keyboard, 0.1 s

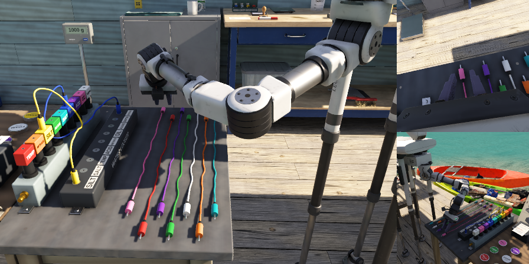R -122 430 1054, 4 81 59, 100 -1 -5, 32. Base. Camera 479, 0 46 89, 100 1 0

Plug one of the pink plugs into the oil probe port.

> a2 f8 w3 x4
